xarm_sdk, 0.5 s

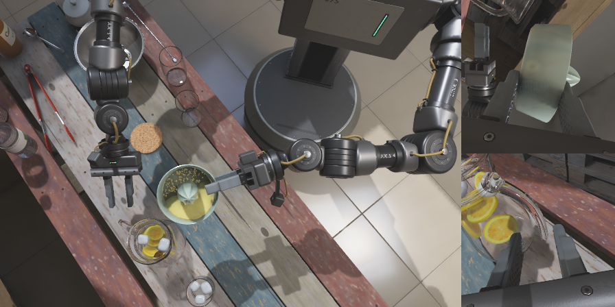R 729 -443 131, 83 25 -50, 29 -96 -1, 33. L 658 -230 256, 54 -84 -2, 33 19 92, 42. Camera 787 -155 1073, -25 -6 -97, -25 97 0
right.set_servo_cartesian([729.5, -443.0, 131.1, -179.2, -60.1, 16.1])
right.set_gripper_position(258)
left.set_servo_cartesian([657.7, -230.4, 255.5, 91.1, 22.3, 33.1])
left.set_gripper_position(323)

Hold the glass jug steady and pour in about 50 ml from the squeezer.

right.set_servo_cartesian([762.8, -434.2, 111.6, -180.1, -60.1, 16.8])
left.set_servo_cartesian([699.3, -284.5, 253.4, 90.4, 24.2, 32.1])
left.set_gripper_position(246)
